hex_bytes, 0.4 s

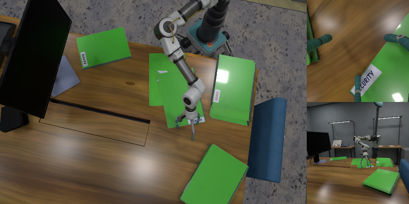R 228 1389 180, 8 88 -46, -16 47 87, 126, tips 0 -69 200, 60 35 199, -60 34 200. Base. Camera 1418, 1 97 25, 100 -1 0

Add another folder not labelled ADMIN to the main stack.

7FE8007FD80080080045E80080080080080080080080080073E88E805
